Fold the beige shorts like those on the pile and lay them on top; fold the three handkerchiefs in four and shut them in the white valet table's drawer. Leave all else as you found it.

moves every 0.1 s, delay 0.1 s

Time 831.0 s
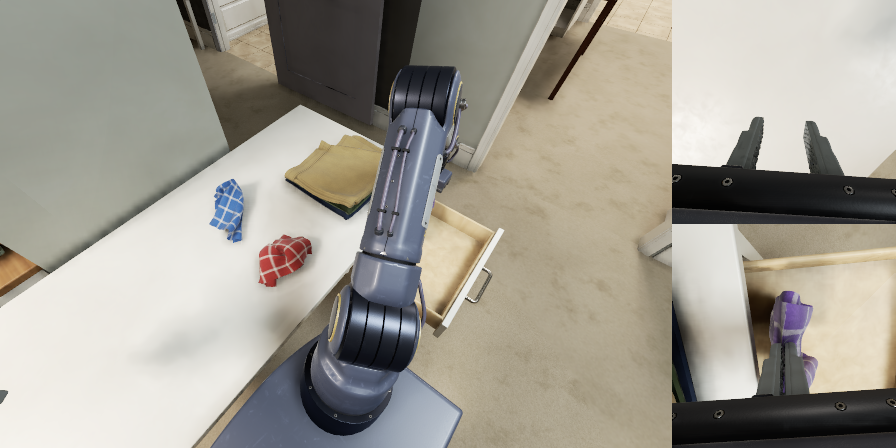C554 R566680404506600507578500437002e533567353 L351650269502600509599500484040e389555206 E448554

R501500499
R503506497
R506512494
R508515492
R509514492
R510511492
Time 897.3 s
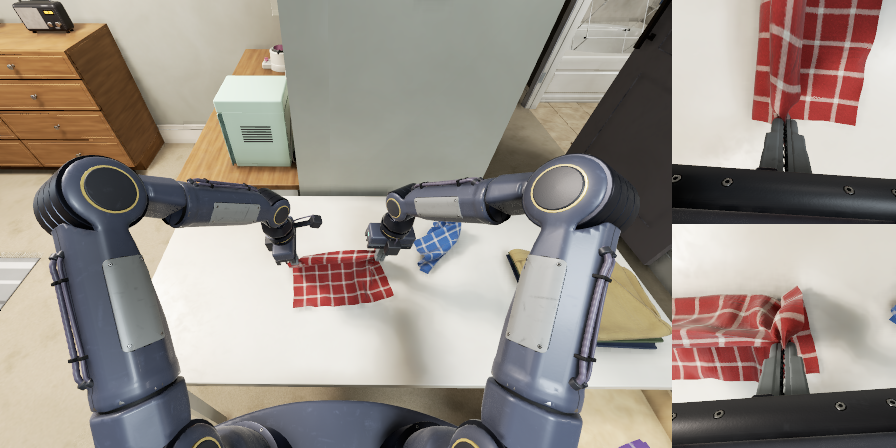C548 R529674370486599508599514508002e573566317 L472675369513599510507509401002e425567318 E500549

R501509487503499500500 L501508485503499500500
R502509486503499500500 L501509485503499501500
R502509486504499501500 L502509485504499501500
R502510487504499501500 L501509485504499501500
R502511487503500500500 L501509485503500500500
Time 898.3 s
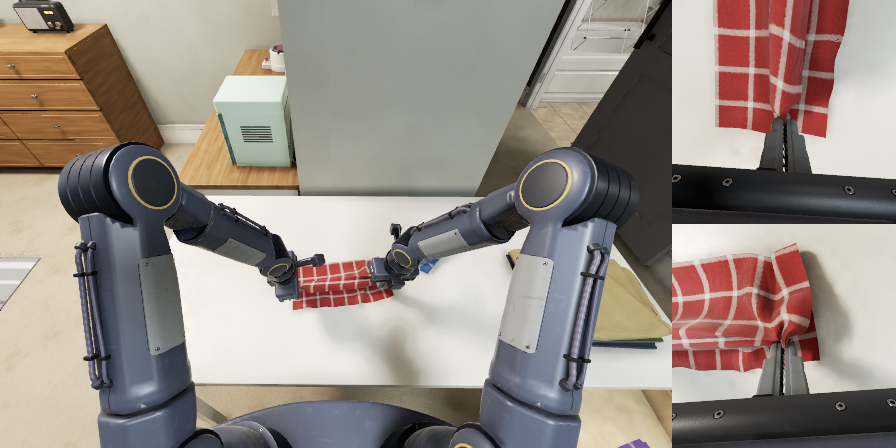C548 R530686357484597520598514513002e568562315 L474686354512597522510521403002e439560316 E500549

R501512488503500500500 L501511488503500501500
R501507492
R500502497501500500500
L499500499
R500499499
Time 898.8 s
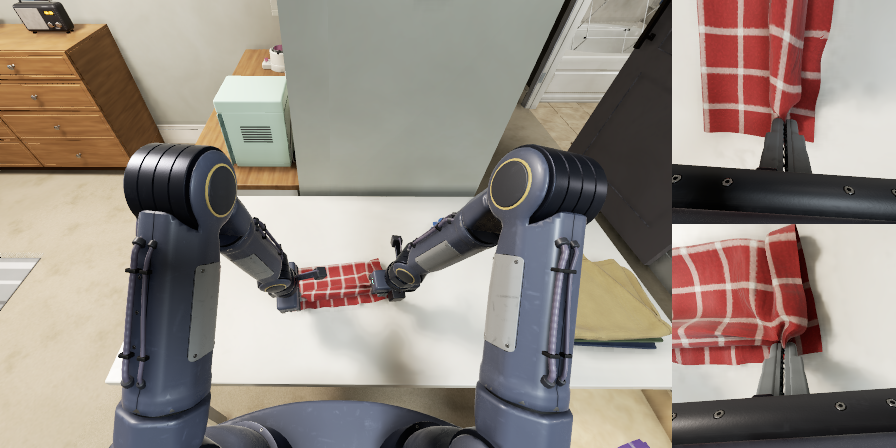C548 R530690354484596523598513513002e560562317 L474690351511596525510524403002e457559315 E500549

hold
hold
hold
R504503495500499500500 L503503496
R507507491 L506506494501500500500
R505507492 L505506496
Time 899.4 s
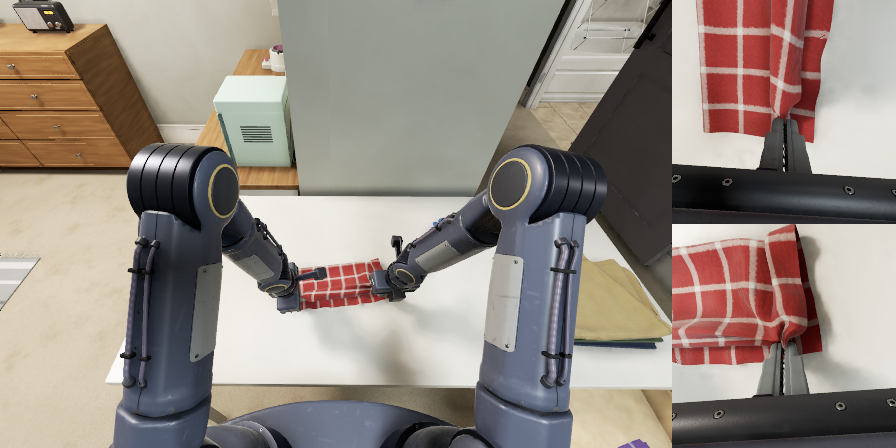C548 R531690353484596523598513514002e560562317 L475691350511596525510524403002e459559315 E500549

R502504496500500500514 L502504498501500500514
R502502498 L499502497
R505501498500500500524 L500501494500500500524
R506500497 L500500493
R506500497500500500513 L501499492500500500525
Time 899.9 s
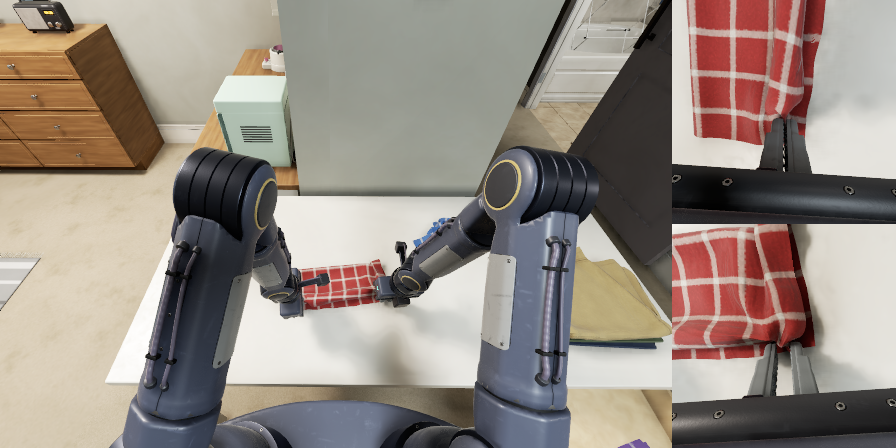C548 R534693351483596523598514514020e559562317 L476693348511596526510525404008e469561314 E500549

R506499497 L500499493
R505498497500500500503 L500500494500500500503
R504497497 L501499494
R503497498 L501498495
R502495497 L500495494
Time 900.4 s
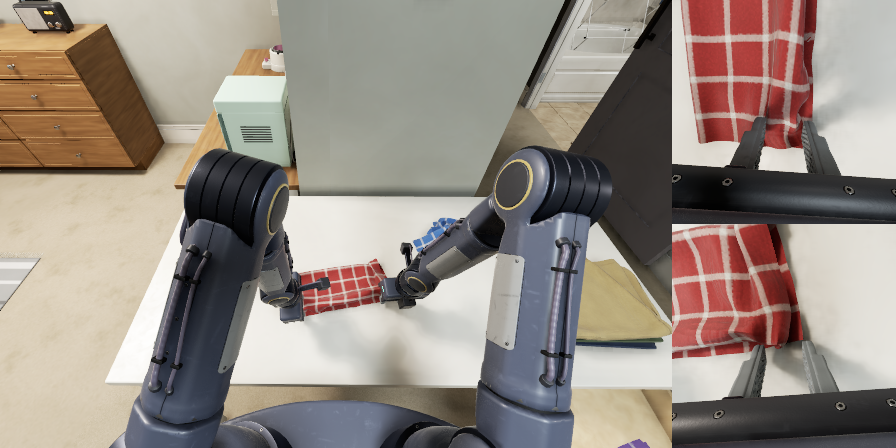C548 R536693350483596523598514514036e562562317 L476692345511596526510525404036e473560312 E500549

R501493496499500500500 L500493492499499499500
R500490496497500500500 L501493488496499499500
R500488497495500499504 L501490491494500499504
R500484497493500499500e534503490 L500483496494500499500e414496508
R499480497493500499500e532502488 L498478498494500499500e415501502
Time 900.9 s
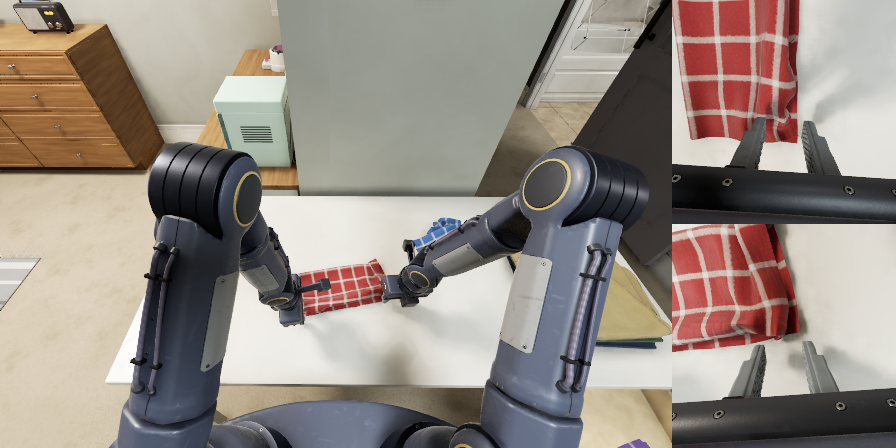C548 R537689349484597519598514514036e569561314 L477689341512597521511519403036e461556312 E500549

R500475498492500499500e525499488 L499474498493500499500e430504496
R500471500491500499500 L500471500491500499500e445504493
R499468501490500499500 L500468504490501499500
R499468502491499499500 L500468505491501498500
R499479501494499500500 L500479503494500498500
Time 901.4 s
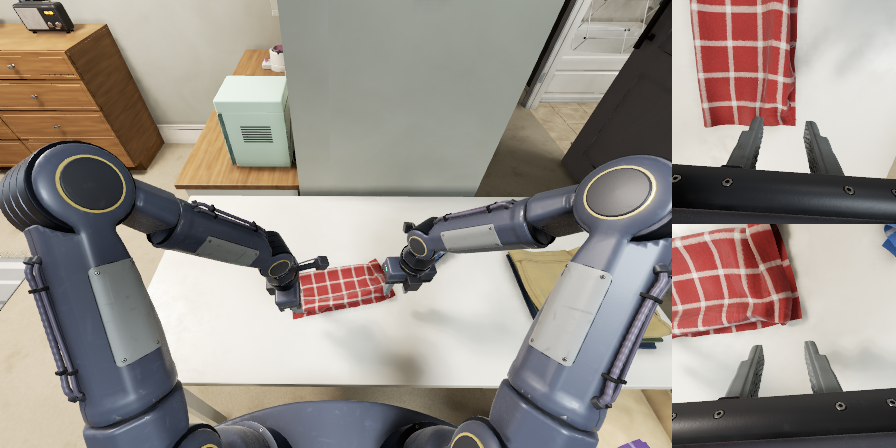C548 R537675349486599504598514511040e581560307 L476675342513599507511506401040e427557310 E500549

R500493499498500500500 L501492500
hold
R500500499
hold
hold
hold
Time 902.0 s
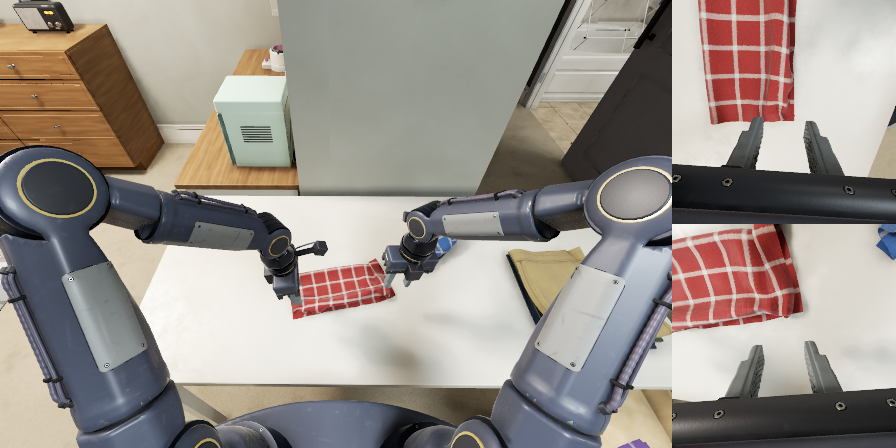C548 R537670349486599499598514511040e582559305 L476670343514599502511500401040e423556308 E500549

R499499499
hold
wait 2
R488501503501499498503 L492496502500500499505
R476502507503497497505 L484492505500499497510
R470504509504496496500 L479490507501498496500
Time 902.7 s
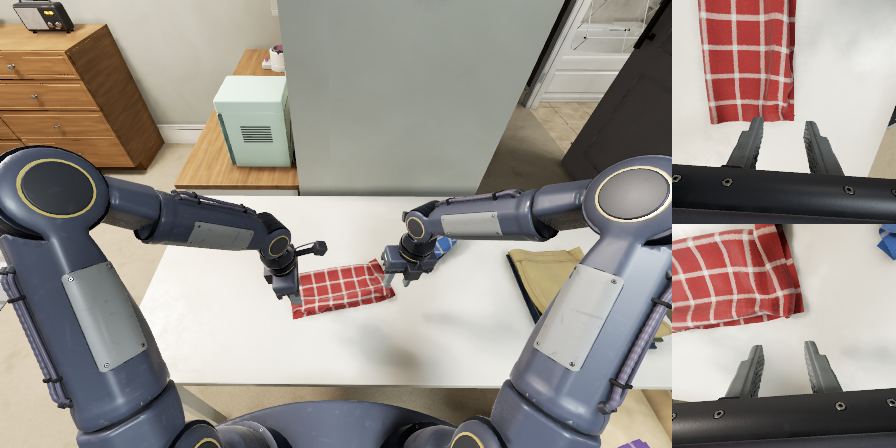C548 R535670350487599499598513511040e580559307 L475669343515599502511500401040e422556308 E500549

R472505510504497495503 L480490506501498496516
R474507509504497495500 L481490506501498496500
R475508508504497496500 L481490507500498496511
R476509508504497496500 L481490507500499495500
R477510509504497497500 L481491508501499494504
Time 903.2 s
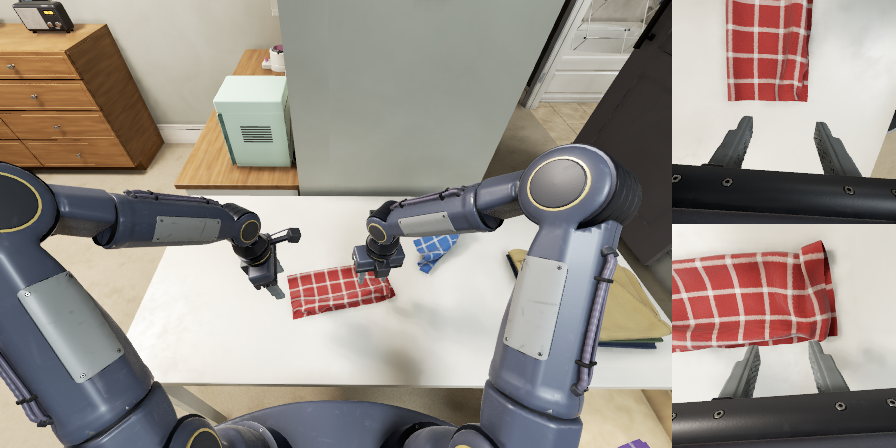C548 R521674355495600505598504518048e566561314 L465664347522597503515500401061e412556301 E500549

R477513509503498498500 L480491509502499491500
R477516509501499499503 L480490510502500488504
R478519508e482520516 L479490510502500486500
R482521506e485521515 L481490509502500487500
R488524503 L485491506502500490500
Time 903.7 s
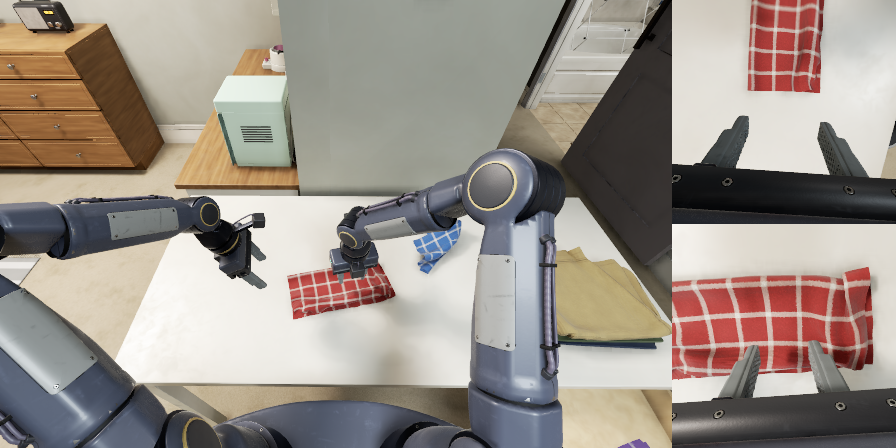C548 R509682360499600508598500521048e554567322 L455660353539592506516500401069e400560294 E500549

R496524501 L490492502502500493500
R500515500
L499498499
hold
R501499499
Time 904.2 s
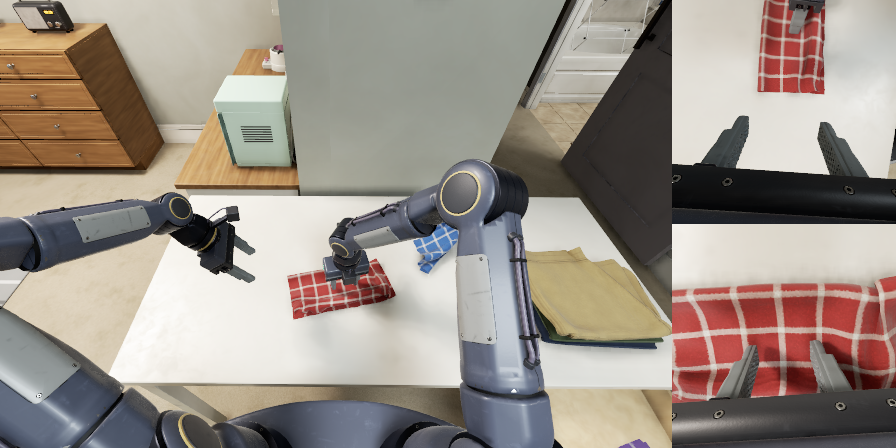C548 R506691361498600508598500521051e549574326 L449657355549587508516500401069e393563290 E500549

hold
hold
hold
hold
R502499499 L502499499
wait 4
R500502500
R500504500
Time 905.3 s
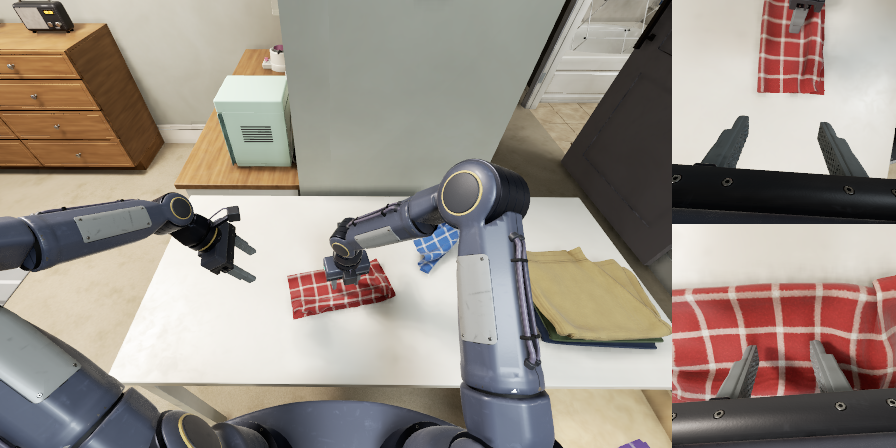C548 R506691361498600508598500521051e550574326 L450657355549587508516500401069e393563290 E500549

R500504499 L501499499
R501504499
R501504499
R501504499
R500504499
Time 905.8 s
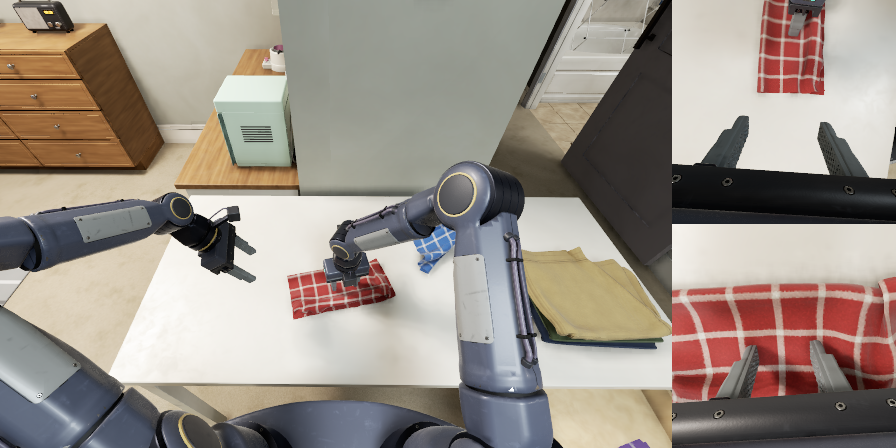C548 R506693362498600508598500521051e549575327 L450657355549587508516500401069e393563290 E500549

R500504499
R501499499500500500497
hold
hold
hold
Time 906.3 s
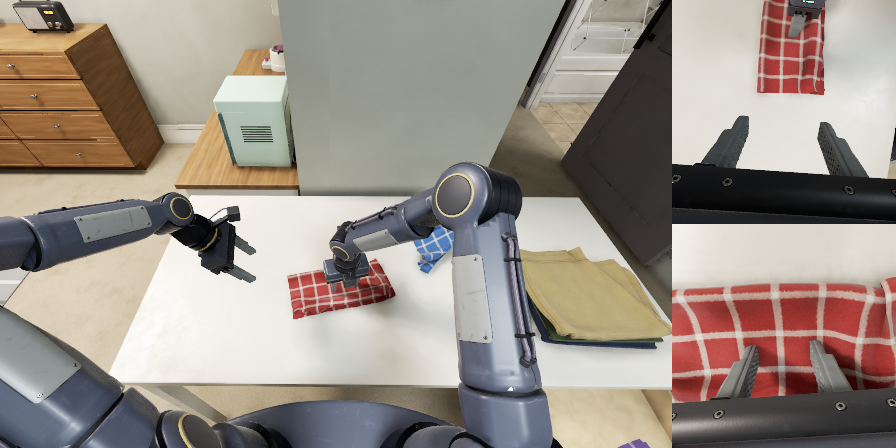C548 R506694361498600508598500521048e548576327 L450657355549587508516500401069e393563290 E500549

hold
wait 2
R500501499501501501503
R500502499
R501503499500500500500
hold
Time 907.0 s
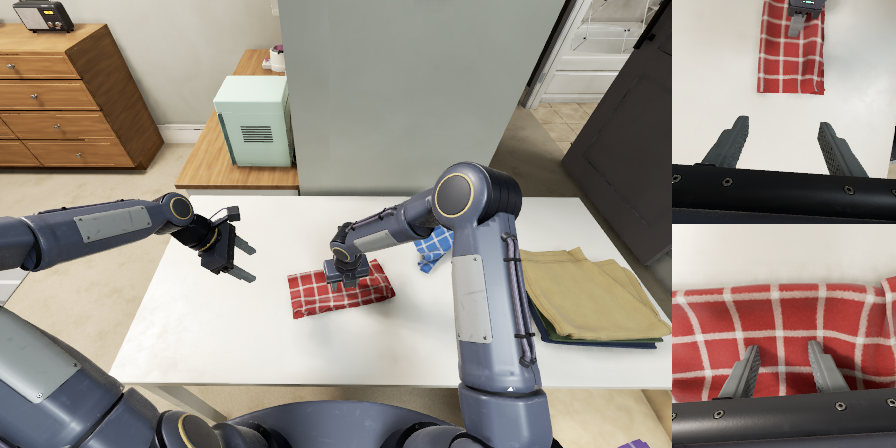C548 R506694362498600509598500521048e548576327 L450657355549587508516500401069e393563290 E500549

R501503499
R501503499500500500494
hold
hold
hold
R501503499500500500495
